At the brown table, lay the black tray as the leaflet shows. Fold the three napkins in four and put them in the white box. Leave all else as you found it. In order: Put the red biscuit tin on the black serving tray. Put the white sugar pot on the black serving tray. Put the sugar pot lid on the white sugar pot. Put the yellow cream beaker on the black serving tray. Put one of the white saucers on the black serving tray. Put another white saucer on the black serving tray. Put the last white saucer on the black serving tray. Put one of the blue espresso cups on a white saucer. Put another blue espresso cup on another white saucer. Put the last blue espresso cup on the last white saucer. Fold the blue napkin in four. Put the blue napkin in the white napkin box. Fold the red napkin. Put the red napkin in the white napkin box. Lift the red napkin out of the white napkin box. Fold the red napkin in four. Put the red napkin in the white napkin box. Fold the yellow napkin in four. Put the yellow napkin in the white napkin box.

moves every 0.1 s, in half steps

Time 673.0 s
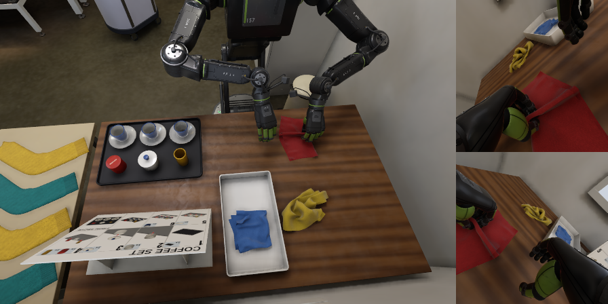C563 R539682366500600500534500406056t515512625i521582626m504582625r488583621l472585609e455624401 L585696369500600498502502600007t516465622i521444624m504442624r488445622l472443609e646638442

Lm500500501
Lt500503501r500501500
Lt500497500i500501500m500502500
Lt501490498i500505499m500503500
Lt501485495i500508498m500504499
Lt501487496i500507498m500504499r500501500l500501500
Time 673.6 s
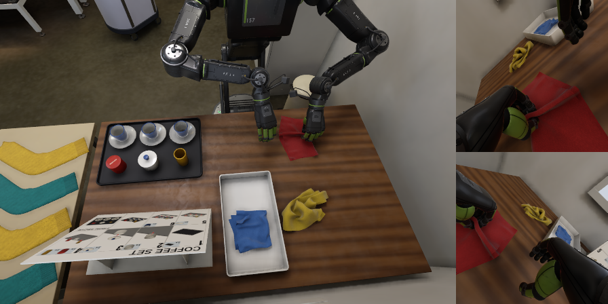C563 R539682366500600500534500406056t515512625i521582626m504582625r488583621l472585609e455624401 L585696369500600498502502600001t516462622i521447624m504445624r488447621l473445609e646638442

Lt501489496i500507498m500504499r500502500l500502500
Lt501488496l500502500
Li499508498m500504499r500502500l500503500
Lt501487495m500504499r500502500
Lt501486495i499509497r500502500
L501506504502502499500m501504499r500502500l500501500
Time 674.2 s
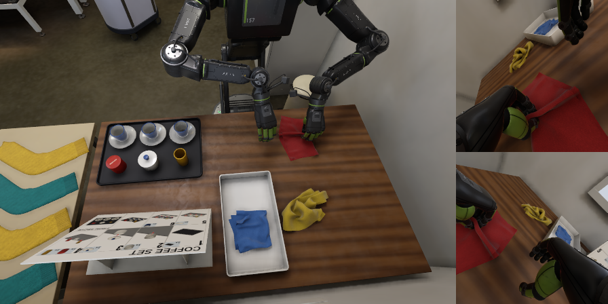C563 R539682366500600500534500406056t515512625i521582626m504582625r488583621l472585609e455624401 L585696369500600498502502600000t516462622i520448624m504448624r488450621l473449609e646638442

L501506504504502500500l500501500
L501504504510502503500t501485495i500509497m500504499
L503504501513504506500r500501500l500501500e501484491
L503502501516504507500t501484494i499510496m500504498l500501500
Ri500499500l500499500 L503500501519504505500t501483494i499510496m500505498r500501500l500502500
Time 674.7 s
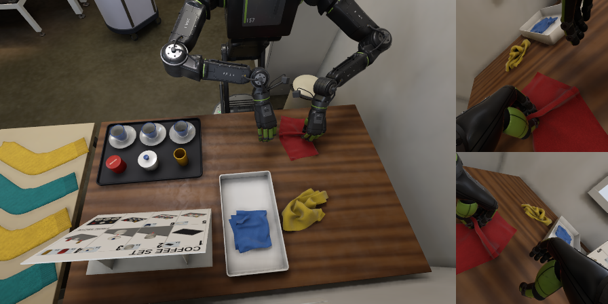C563 R539682366500600500534500406056t515512625i521582626m504582625r488583621l472585609e455624401 L585696369496600506505494600000t516463623i521448625m504449624r488452621l472450609e646635441

R503500503 L501498502520506507500r500501500l500501500
R510500505t500501500m500499500r500499500l500499500 L501496502520506507500
R519502505500502500500t500504500i500499500 L500494500518504508500i499511496
R526502507500504500500t500501500r500499500 L499494498518504508500
R529502508500504500500t500505500i500497500m500498500r500498500l500499500 L501492497520504507500t501482494
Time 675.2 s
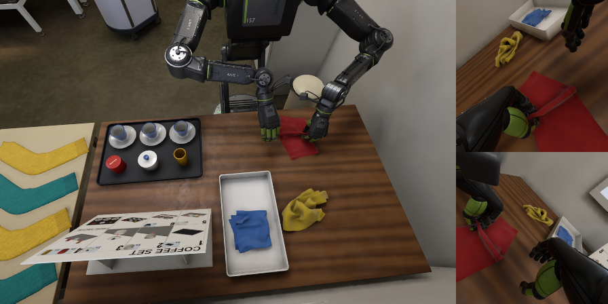C563 R543683367500600500532500405053t515514625i521581626m504581625r488582621l472584609e459625400 L586695369490596525510476597000t516463623i520448625m503450624r488453621l472451609e645633437

R531502507499504498500t500501500i500499500m500499500r500499500 L501492497519504505500m501505498
R533504506500504500500t500505500i500497500m500499500r500498500l500498500 L500494500517502504500t502482493i500512495
R533504508500504500500t500500499i500499500m500498500r500498500 L498494501515502505500t502482493
R533504508500504500500t500499500r500498500e539502495 L500494500510502505500i500513495
R532504509500504500500t500499500i500499500m500498500r500498500l500499500e537502496 L500496500507500502500
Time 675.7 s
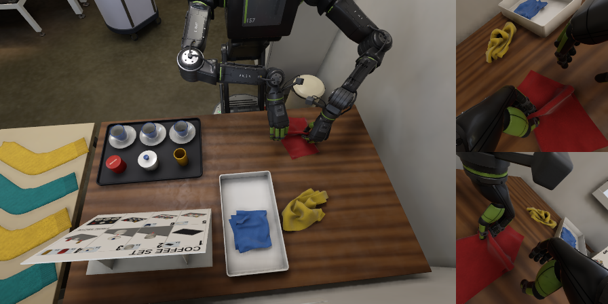C563 R552684368500600500529500404047t515517624i521579626m504579625r488580621l472581609e469627398 L586694369486591539514463592000t516462624i521448625m504450625r488453621l472451609e642632434

R529502508497504499500l500499500e533504498 Lm501506498
R524504508497504499500l500499500 Lt501481493
R517502504500504500500l500499500
R510500505
R505498502
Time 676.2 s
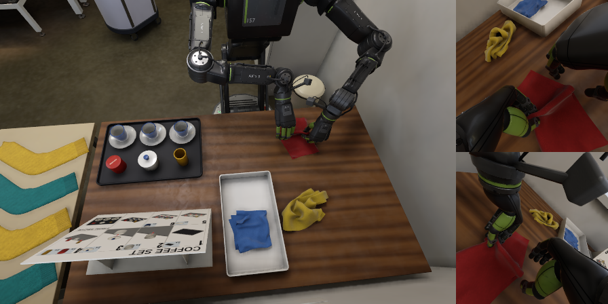C563 R559685370500600500525500403047t515516624i521578626m504578625r488578621l472580609e476628398 L586694369485590541514461591000t517463624i522449626m505450625r488453621l472451609e641632433

R501498502
Li498513495
hold
Lt500480492m500506497
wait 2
L496498501
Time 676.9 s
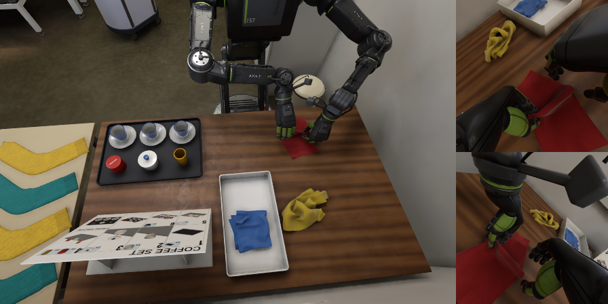C563 R559685370500600500525500403047t515516624i521578626m504578625r488578621l472580609e476628398 L586694369485590541514461591000t517463624i523449626m504451625r488453621l472451609e641632433

hold
hold
R501500502 L498498501
R503500503t500501500i500499500r500499500
R510502503m500499500
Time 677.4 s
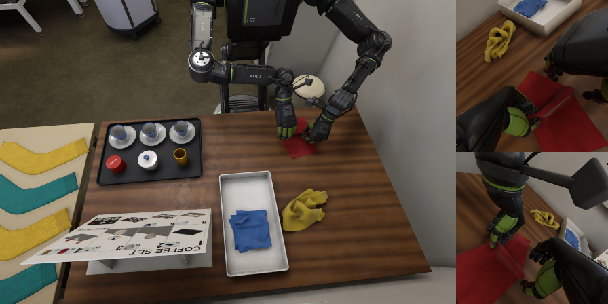C563 R560686370500600500525500403046t515516624i521577626m504578625r488578622l472580609e477628398 L586694369485590541514461591000t517463624i523449626m504451625r488453621l472451609e641632433

R514504503500502500500i500499500l500499500
R517508506500504500500
R519508505
R519510503500502500500
R517510504
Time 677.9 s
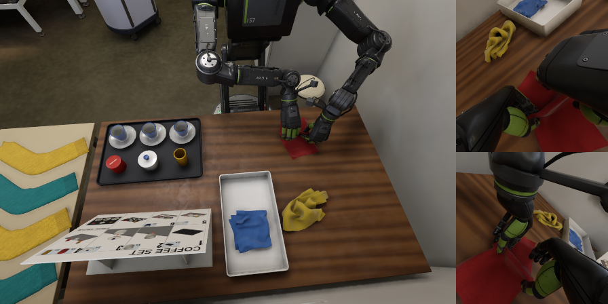C563 R566689370500600501523501403045t515517624i521577626m504577625r488578622l472579609e483630399 L586694369485590541514461591000t517463624i523449626m504451625r488453621l472451609e641632433

R512512504499502498500
R508514503
R503516503
R501518502
R498518501
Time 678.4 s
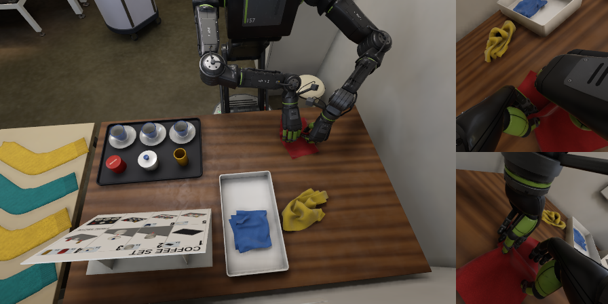C563 R568694371500600500522500403045t515517624i521577626m504577625r488578622l472579609e485633400 L586694369485590541514461591000t517463624i523449626m504451625r488453621l472451609e641632433

R498518501
R498514501e507504502
R499512503e506498500
R499508503e504500500
R497504503e503504501
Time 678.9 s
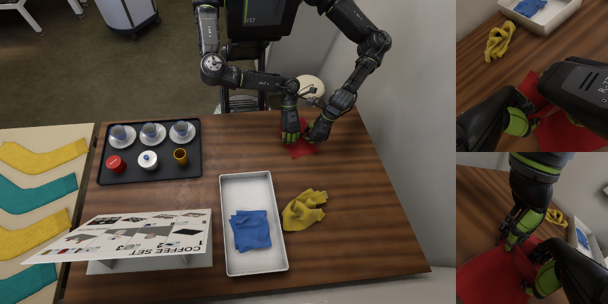C563 R568697371500600500522500403045t515517624i520577626m504577625r488578622l472579609e486634400 L586694369485590541514461591000t517463624i523449626m504451625r488453621l472451609e641632433

R497504503i501500500e503508503
Re503504501
hold
R497504503501500502500t500501500m499500500
Ri500500499
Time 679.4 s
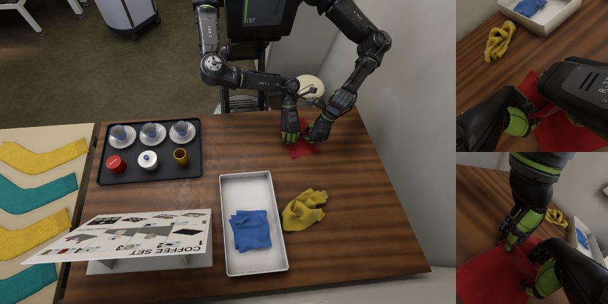C563 R568697371500600500522500403045t515517624i521577626m504577625r488578622l472579609e486634400 L586694369485590541514461591000t517463624i523449626m504451625r488453621l472451609e641632433

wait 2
R496506501
Rt500505500i500497501m500495501r500495500l500495500
hold
Ri500496500r500495500l500496500
Rt500504500i500495500m501495500r500495500l500495500
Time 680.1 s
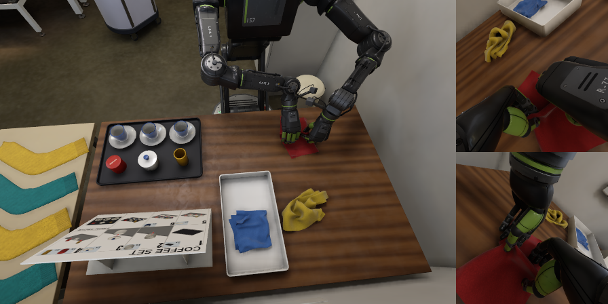C563 R568697370500600500522500403038t515520624i521573625m503573625r488573622l472574609e486634400 L586694369485590541514461591000t517463624i523449626m504451625r488453621l472451609e641632433

Rt500504500i500495500m501495500r500495500l500495500
Rt500505500i500495500m500495500r500495500l500495500
Ri500495500m500495500r500495500l500495500
Rt501505500i500495500m500495500r500495500l500495500
Rt501506500i500495500m500495500r500495500l500494500
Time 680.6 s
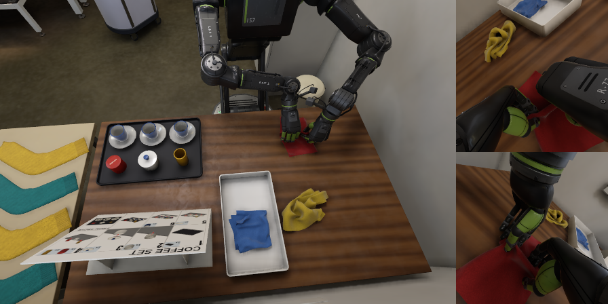C563 R568697371500600500522500403027t514523625i521566625m504565625r488564622l472566609e486634400 L586694369485590541514461591000t517463624i523449626m504451625r488453621l472451609e641632433

Rt501506500i500495500m500495500r500495500l500494500
Rt500507500i500495500m500495500r500495500l501494500
Rt500507500i500495500m500495500r500495500l501494500
Rt500507500i500494500m500495500r500495500l500494500
Rt501508499i500494500m500495500r500495500l500494500
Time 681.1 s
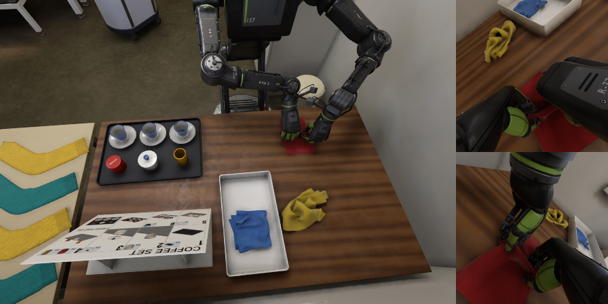C563 R568697371500600500523500403013t514529625i521558626m504557625r488557622l472557609e486634400 L586694369485590541514461591000t517463624i523449626m504451625r488453621l472451609e641632433

Rt501508499i500494500m500495500r500495500l500494500
Rt501508499i500494499m500495500r500495500l500494500
Rt500506500i500493499m500495500r500495500
Rt500504500i500494499m500495500r500495500
Rt500502500m500497500
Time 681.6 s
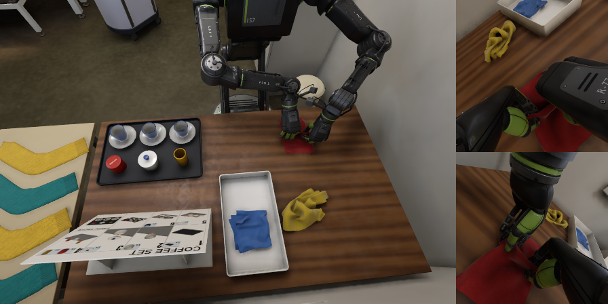C563 R568697370500600500522500403000t515536625i521552626m504551626r488549622l472549610e486634400 L585694369485590541514461591000t517463624i523449626m504451625r488453621l472451609e641632433

Rt501511497i499494498m500496499
Rt502520493i499490496m500494497
Rt503525490i499487494m501493496
Ri499487495
hold
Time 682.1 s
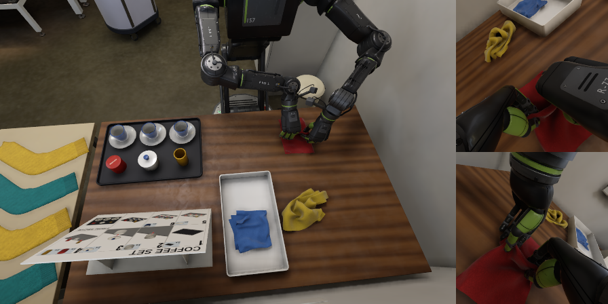C563 R568697370500600500522500403000t515537625i524551626m504550626r488547622l472549610e486634400 L586694369485590541514461591000t517463624i523449626m504451625r488453621l472451609e641632433

Rt502523491i496488495
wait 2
R495506504 L498496501
R495504504
R496500501 L498494501
R496498501 L499492503
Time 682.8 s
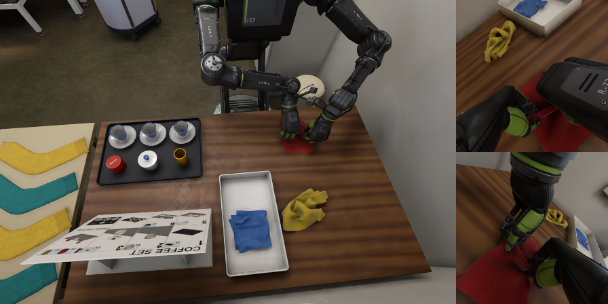C563 R568697370500600500522500403000t515537625i523549625m505550626r488547622l472549610e486634400 L585693369485590541514461591000t517463624i523449626m504451625r488453621l472451609e641632433

R496492501 L497490503
R496486501 L497490503
R498482501 L497486503
R498478501499500498500 L497484503
R498476501499498496500 L497480503
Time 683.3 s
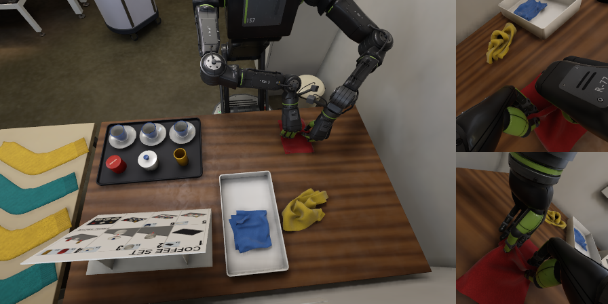C563 R568693370500600500522500403000t515537625i523549625m505550626r488547622l472549610e486633400 L585691369485590541514461591000t517463624i523449626m504451625r488453621l472451609e642631433

R498474501497498497500 L497476503497502499500
R498470501497498497500 L499472503
R497468499498498494500 L499470503497500497500
R498466501498496494500 L499468503497500497500
R496466501495496493500 L497466503497500497500
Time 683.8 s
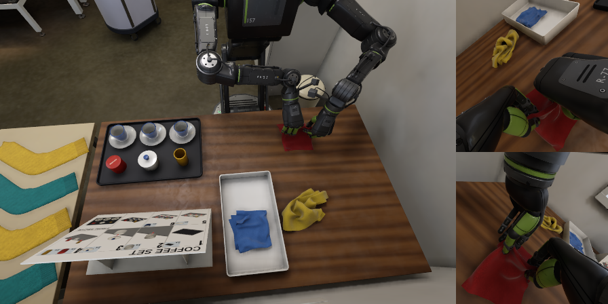C563 R568686370504600498525497403000t515537625i523549625m505550626r488547622l472549610e483630399 L585684370487591538514463592000t517463624i523449626m504451625r488453621l472451609e643628434

R496464501495496493500 L497466503495500498500
R496464501497496493500e487480494 L497466503495502498500
R498464501498496494500 L499464503497502497500
R498466501496496495500 L499464503497500497500
R496466501497496493500 L497466503497500497500
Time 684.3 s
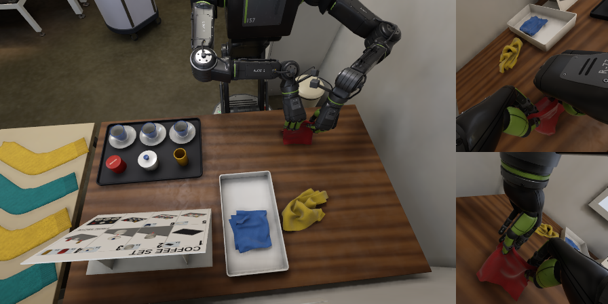C563 R568677370510599494528491404000t515537625i523549625m505550626r488547622l472549610e479626397 L585675370489593535514467593000t517463624i523449626m504451625r488453621l472451609e644624434

R496464501497494493500 L497466503497500497500e504480499
R496466501497494493500 L497466503495500498500
R496472501498496494500 L497470503
R498476501499498496500 L499476503497502499500
R498480501497498497500 L499480503
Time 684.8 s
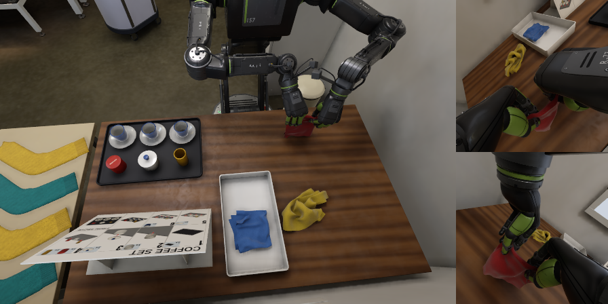C563 R568669369516598492531488406000t515537625i523549625m505550626r488547622l472549610e475623397 L585667370491595531514470594000t517463624i523449626m504451625r488453621l472451609e645620434

R498486501 L499486503499500498500
R496490501499500498500 L496490501
R496494501
hold
L499498503
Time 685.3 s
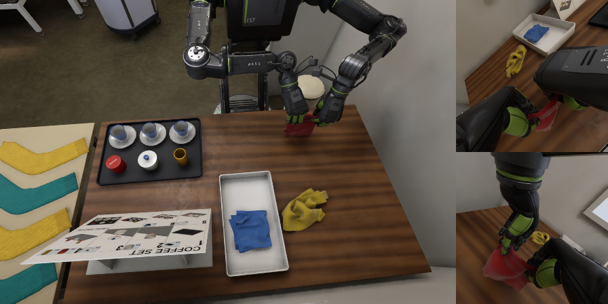C563 R568667369517598491531486406000t515537625i523549625m505550626r488547622l472549610e474623397 L585665370492595531514470594000t517463624i523449626m504451625r488453621l472451609e645620433

hold
hold
hold
hold
hold
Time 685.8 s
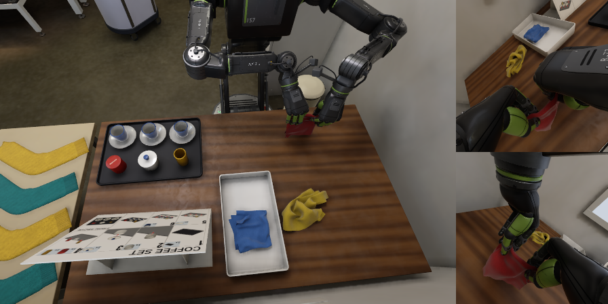C563 R568667369517598491531486406000t515537625i523549625m505550626r488547622l472549610e474623397 L585665370492595531514470594000t517463624i523449626m504451625r488453621l472451609e645620434

L499498503498500501500
hold
hold
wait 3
L496496501
R494498502 L493496503
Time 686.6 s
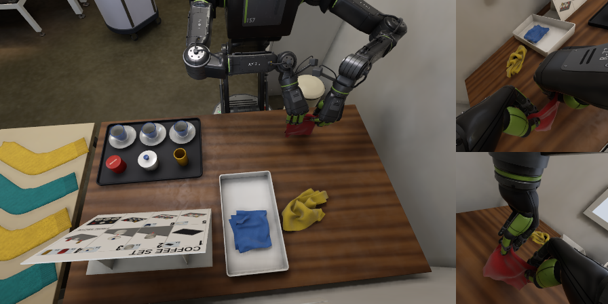C563 R568667369517598492531486406000t515537625i523549625m505550626r488547622l472549610e474623397 L585665370492595531514471595000t517463624i523449626m504451625r488453621l472451609e646620434

R489498504 L489498504
R481498505 L483498505
R475498508 L475498508
R467498509 L468498511499500498500
R459498512e463496504 L459498512
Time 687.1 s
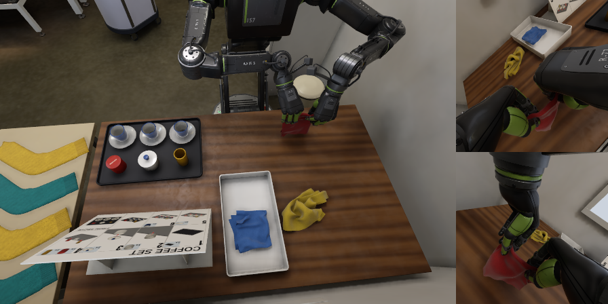C563 R563667370517598491531486406000t515537625i523549625m505550626r488547622l472549610e469623397 L580665372492595530513471595000t517463624i523449626m504451625r488453621l472451609e644620432

R453498512e459494505 L453498512499502498500
R449498514500502500500e454496508 L449498514
R446500515 L446498515
R445500513 L446500515
R447500512500502500500 L448500514
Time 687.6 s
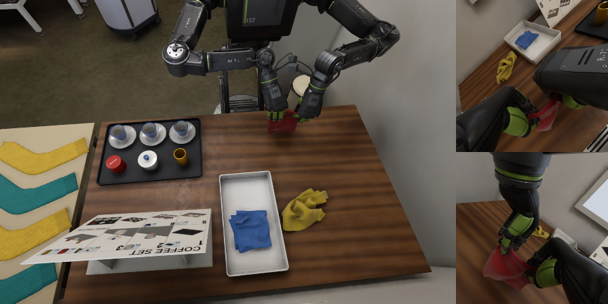C563 R549667374517598491531486406000t515537625i523549625m505550626r488547622l472549610e456623400 L566665375493595530514471595000t517463624i523449626m504451625r488453621l472451609e637621426

R448498514 L448500514500502500500
R448498514 L448498514e466496475
R449500514 L448498514
R454500514e456492519 L454498514499500498500
R458498512500502500500 L459498512
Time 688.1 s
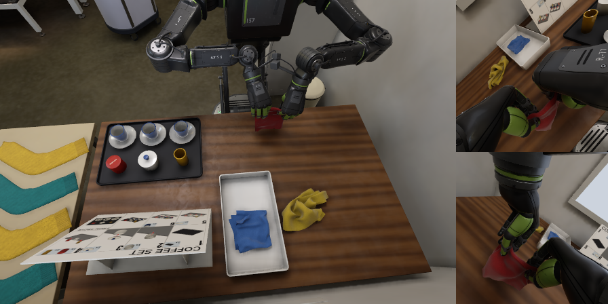C563 R535667377518598491530486406000t515537625i523549625m505550626r488547622l472549610e442622405 L552666378494595530515471594000t517463624i523449626m504451625r488453621l472451609e628621420

R465498509 L467498509
R475500508 L475500508500502500500
R483500507 L483500507
R489498504 L490498506
hold
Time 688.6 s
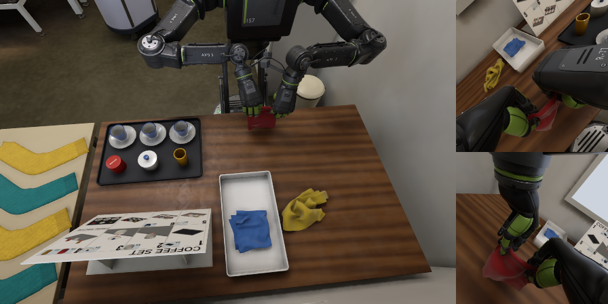C563 R528667379518598491529486405000t515537625i523549625m505550626r488547622l472549610e436622409 L546666380494595531515471594000t517463624i523449626m504451625r488453621l472451609e624622417

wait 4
L503498501
hold
hold
hold
R501498502 B503498500
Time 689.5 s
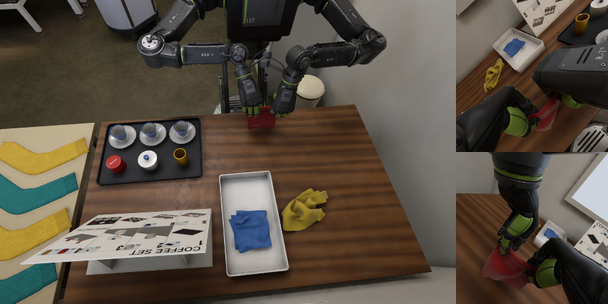C563 R528667379517598491529486405000t515537625i523549625m505550626r488547622l472549610e436622409 L546666380494595530515471594000t517463624i523449626m504451625r488453621l472451609e624621417

B511493500
B523485500
B535478500
B543473500
B548470500
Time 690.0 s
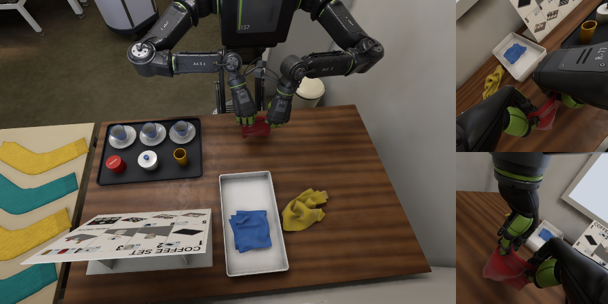C563 R521667364517598491529486405000t515537625i523549625m505550626r488547622l472549610e428622394 L538666365494595530515471594000t517463624i523449626m504451625r488453621l472451609e616622402

B549468501
B547470501
B541474500
B532479500
B522485500
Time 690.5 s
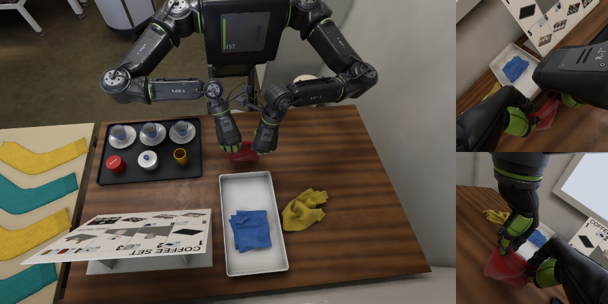C563 R508668338518598491529486405000t515537625i523549625m505550626r488547622l472549610e415622368 L525666339494595531515470594000t517463624i523449626m504451625r488453621l472451609e604621377

B510493500
hold
hold
hold
hold
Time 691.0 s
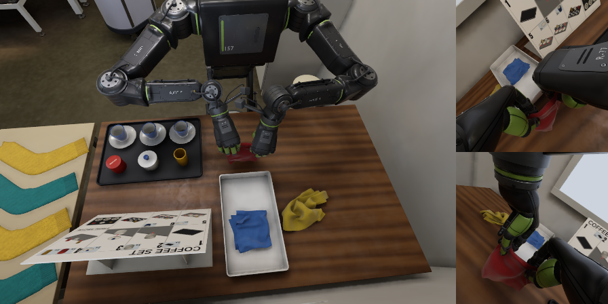C563 R507667337517598490529486405000t515537625i523549625m505550626r488547622l472549610e414622366 L524665338494595530515471595000t517463624i523449626m504451625r488453621l472451609e602621374

hold
hold
hold
hold
hold
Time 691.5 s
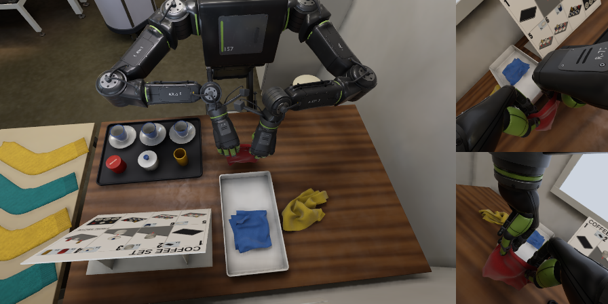C563 R506667336518598491529486405000t515537625i523549625m505550626r488547622l472549610e414622366 L524666337494595530515471594000t517463624i523449626m504451625r488453621l472451609e602622374

hold
hold
hold
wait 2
R502498499 L500498500
R500500496 L500500496
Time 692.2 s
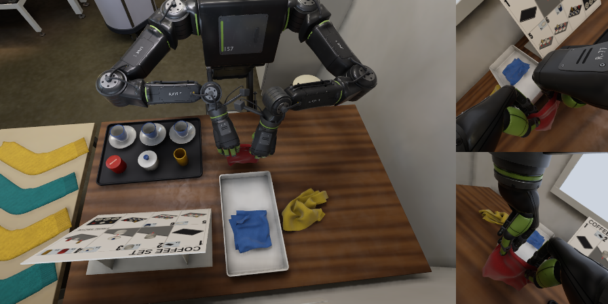C563 R507667335517598491529486405000t515537625i523549625m505550626r488547622l472549610e414622366 L524666337494595530515471594000t517463624i523449626m504451625r488453621l472451609e602622374

R501502491 L503502490
R502502484 L505504485
R505502479 L505504479
R505504474 L504504473
R505506468 L505506470
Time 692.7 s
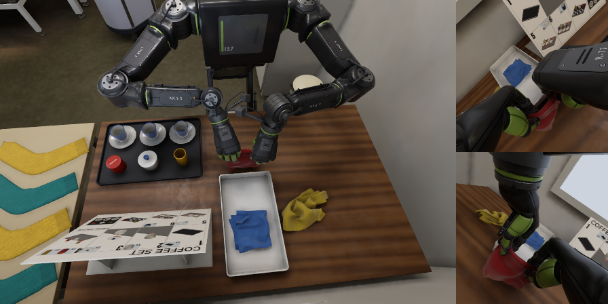C563 R507669330517598491529486405000t515537625i523549625m505550626r488547622l472549610e415622365 L525667331494595531515471594000t517463624i523449626m504451625r488453621l472451609e600622373

R504506466 L506508467
R504506466 L506508465
R505506468 L506508465
R505508468 L505508468
R505510468e512498493 L505510470
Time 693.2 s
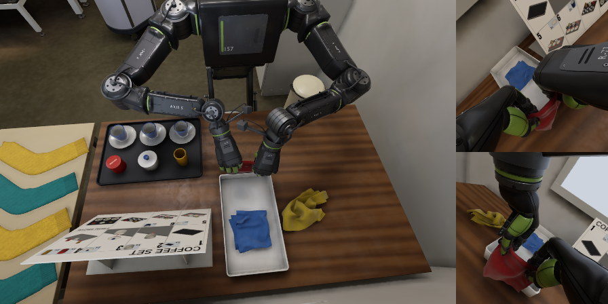C563 R508671321517598491529486405000t515537625i523549625m505550626r488547622l472549610e418623364 L526670322494595531515470594000t517463624i523449626m504451625r488453621l472451609e597623372

R503510471 L504512473
R505510474 L505512474
R504512477 L506514476
R504514477 L504514477
R502514478 L505514479
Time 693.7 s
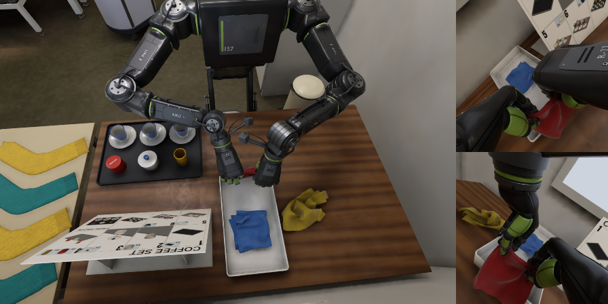C563 R510676312517598491529486405000t515537625i523549625m505550626r488547622l472549610e421624362 L527674313494595531515470594000t517463624i523449626m504451625r488453621l472451609e593624371

R502514478 L505514479
R502514478 L504514477
R504516477 L504516477
R504516477500502500500 L503516480
R503514480 L503514480
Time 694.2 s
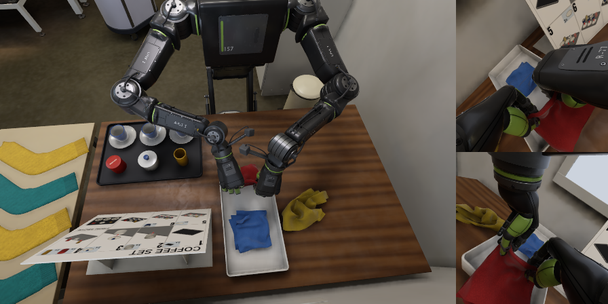C563 R510681306517598491529487405000t515537625i523549625m505550626r488547622l472549610e424627361 L528679307494595531515471594000t517463624i523449626m504451625r488453621l472451609e589626370

R502512482502500499500 L503512481
R502510484 L502512484
R503508486 L503510486
R502506488 L502506488
R502504493501500502500e509494494 L502504493
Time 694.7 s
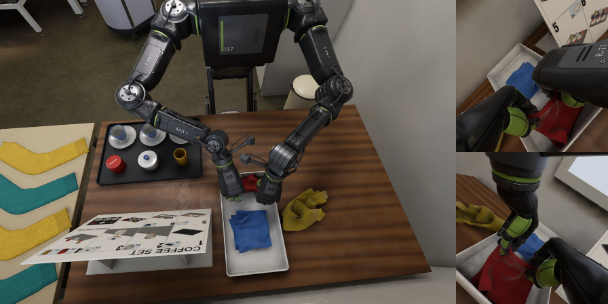C563 R511684301517598492529487405000t515537625i523549625m505550626r488547622l472549610e427628361 L529682301494595531515471594000t517463624i523449626m504451625r488453621l472451609e585627369

R501502497
hold
L501498502
hold
L501498502
hold
R500498500 L501498502
R501500497 L502500499
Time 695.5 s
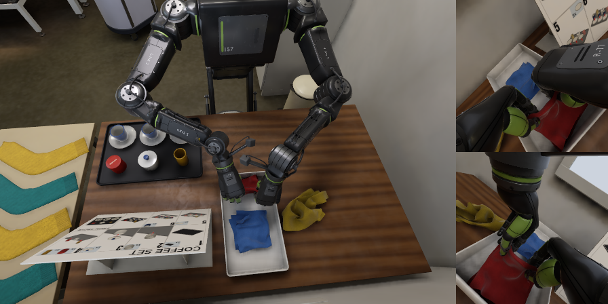C563 R511685300517598493529488405000t515537625i523549625m505550626r488547622l472549610e428627360 L529683301494595530515471594000t517463624i523449626m504451625r488453621l472451609e585628369

R502504495 L500504496
R502508493500498500500 L502508493502498499500
R501512491 L502512493
R500512489502498499500 L501514491
R500512489503498501500 L503514490502500499500
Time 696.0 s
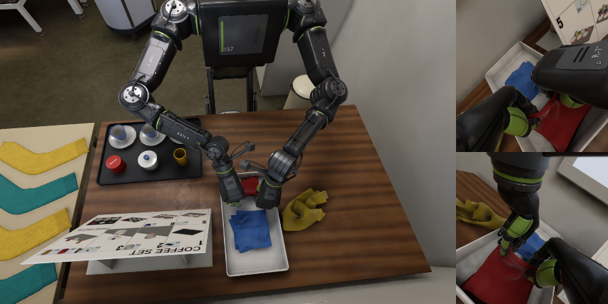C563 R511687298517598493530489405000t515537625i523549625m505550626r488547622l472549610e429628360 L529686299494595531514470594000t517463624i523449626m504451625r488453621l472451609e581629368

R503512490503500501500 L503512492
R503512490503500501500 L502512493502498499500
R501510491504500500500 L502510493
R502510493505500502500 L500510494502500499500
R502510495505500502500 L502510495
